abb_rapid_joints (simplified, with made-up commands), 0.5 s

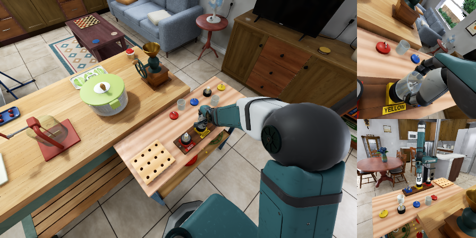R joints -56 35 112 -6 0, 365 477 120, 1 2 -100, 56 83 2, 49, tips 15 14 124, 24 78 126, 7 78 125. Torso joints 726. Base. Head 50 57. Camera -15 227 805, 35 42 -84, 77 -64 0
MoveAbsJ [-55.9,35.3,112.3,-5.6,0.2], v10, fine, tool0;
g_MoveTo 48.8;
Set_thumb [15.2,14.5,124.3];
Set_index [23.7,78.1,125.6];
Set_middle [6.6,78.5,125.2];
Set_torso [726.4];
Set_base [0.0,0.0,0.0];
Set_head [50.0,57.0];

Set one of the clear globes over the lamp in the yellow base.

MoveAbsJ [-55.9,36.6,112.0,-6.6,0.2], v20, fine, tool0;
g_MoveTo 34.0;
Set_thumb [16.1,25.4,123.2];
Set_index [23.1,73.2,124.8];
Set_middle [6.6,73.0,124.2];
